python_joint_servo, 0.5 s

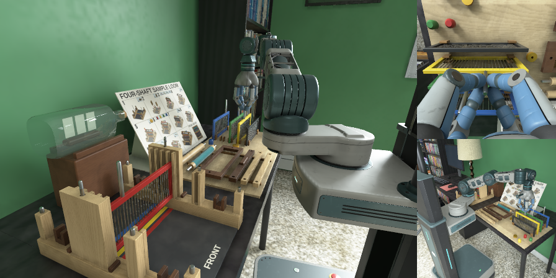R joints -18 98 60 30 -66 90 -50, 368 -418 168, 0 0 -100, 81 59 0, 9, tips 0 -14 158, 14 0 158, 0 14 158, -15 0 158. Torso joints 502. Base. Camera 268 679 388, 23 -92 -33, -97 -25 2
arm.servo_j([-0.312, 1.714, 1.047, 0.524, -1.151, 1.569, -0.880])
arm.gripper.move(0.009)
arm.move_thumb(0.000, -0.014, 0.158)
arm.move_index(0.014, 0.000, 0.158)
arm.move_middle(0.000, 0.014, 0.158)
arm.move_ring(-0.015, 0.000, 0.158)
torso.move(0.502)
base.move(0.000, 0.000, 0.000)

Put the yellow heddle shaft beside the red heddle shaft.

arm.servo_j([-0.314, 1.716, 1.055, 0.516, -1.152, 1.569, -0.879])
arm.gripper.move(0.000)
arm.move_thumb(0.000, 0.014, 0.140)
arm.move_index(-0.025, 0.000, 0.129)
arm.move_middle(0.000, -0.026, 0.129)
arm.move_ring(0.024, 0.000, 0.129)
